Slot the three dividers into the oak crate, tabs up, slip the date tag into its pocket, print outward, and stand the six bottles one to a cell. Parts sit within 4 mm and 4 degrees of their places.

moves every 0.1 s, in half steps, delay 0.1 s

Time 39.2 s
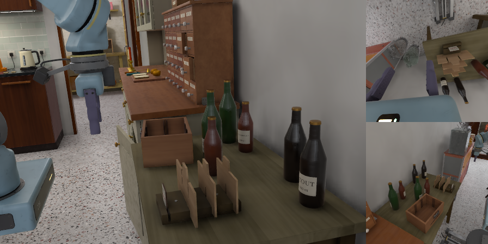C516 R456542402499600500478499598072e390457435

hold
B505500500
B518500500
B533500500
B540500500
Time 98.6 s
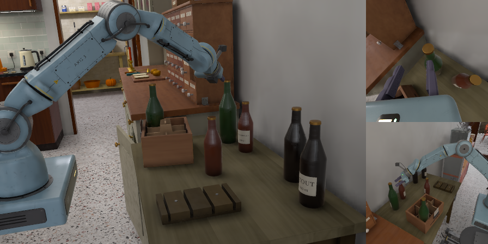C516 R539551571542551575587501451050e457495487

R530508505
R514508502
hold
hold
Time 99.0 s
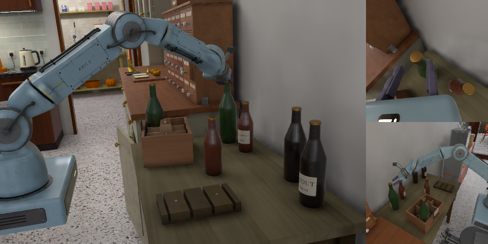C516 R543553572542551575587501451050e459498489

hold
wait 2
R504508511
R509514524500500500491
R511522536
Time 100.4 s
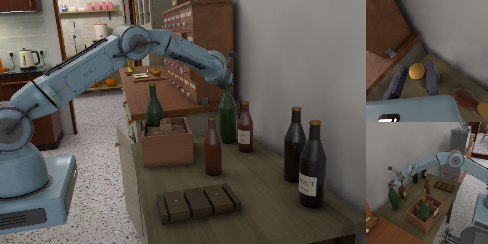C516 R546558581542550576587501451040e461507497

hold
hold
hold
hold
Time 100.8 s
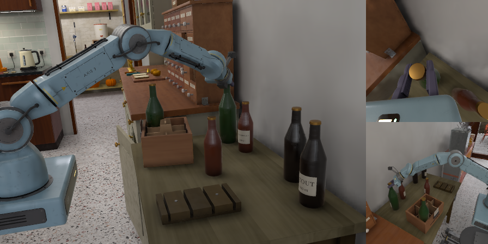C516 R546558581542550576587501451028e461507497

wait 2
R500490500
R500476500
R496450499500498500500
R489430498500496500500
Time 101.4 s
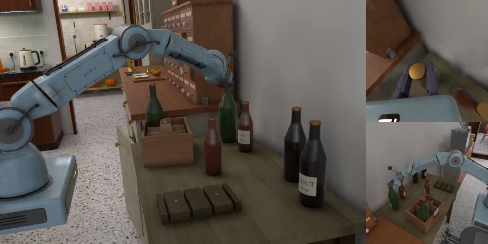C516 R546555581542551575587501451028e459505497

R464418495501486498500
R439416494501474498500
R421420490502466501500
R413430493500464500500
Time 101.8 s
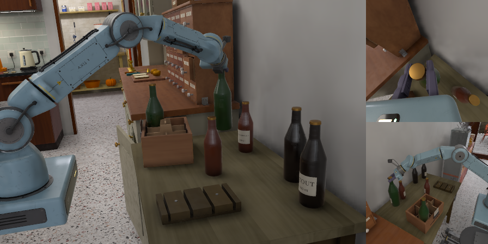C516 R536538580531550581593501463028e454494492

R407434493500464500500
R402436491500462500500
R399444488500462500500
R399454488500464500500
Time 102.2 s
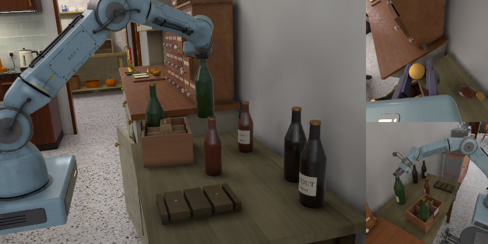C516 R516525578508550586600501490028e446482485

R397468490500470500500
R406486489500478500500
R423498491502486501500
R447506494
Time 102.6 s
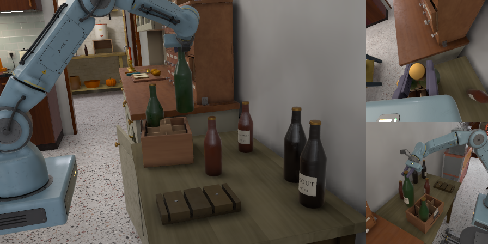C516 R495520575491550586600501510028e438474480

R467510498500498500500
R484506497
hold
R498498499
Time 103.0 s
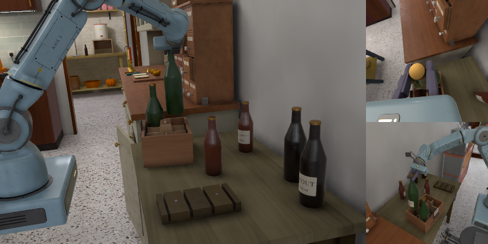C516 R489522575490550586599501511028e436472479

hold
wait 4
R498504499500500503500
R498510499
R500516500
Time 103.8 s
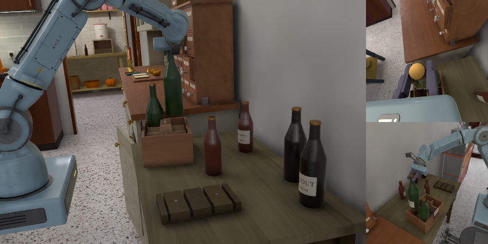C516 R488523575489550586599502511028e436472479

R500520500
R500524497
R500524497499500502500
R498524499
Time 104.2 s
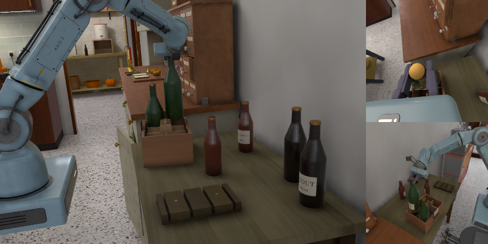C516 R489529575489550586599502511028e438473479

R500528500
R501534498
R500540497
R498552499
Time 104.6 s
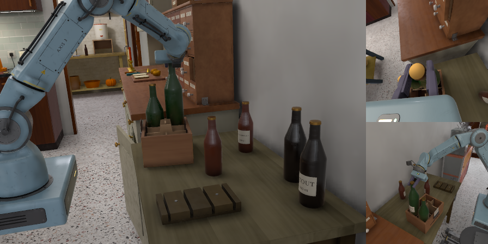C516 R489537575489550586599502511028e441476480

R498560499
R498556499
R498542499e524520497
R498538499
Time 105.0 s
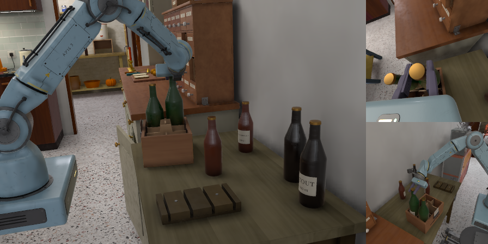C516 R488549575489550586599502511028e447480480

R500534497
R500526497
R500516497
R498508499
